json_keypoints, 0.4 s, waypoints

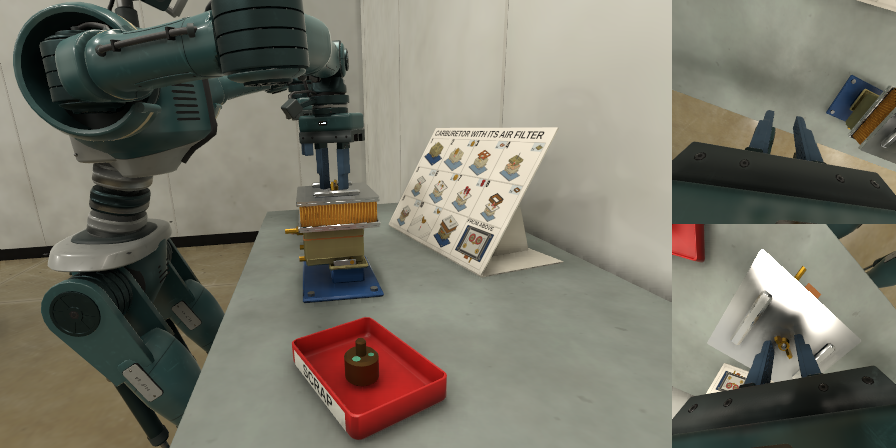R 389 -115 188, 0 0 -100, -79 62 0, 30. L 346 155 232, 0 0 -100, 19 -98 0, 28. Base. Camera 342 -826 295, 6 97 -25, 100 -8 -5
{"right": {"points": [389.1, -114.4, 308.3, 408.9, -130.0, 188.3, 369.6, -99.1, 188.3]}, "left": {"points": [345.8, 155.4, 352.2, 350.4, 131.6, 232.2, 341.3, 179.2, 232.2]}, "base": [0.0, 0.0, 0.000]}

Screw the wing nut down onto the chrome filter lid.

{"right": {"points": [388.5, -120.1, 334.5, 407.9, -136.0, 214.5, 369.1, -104.5, 214.4]}}
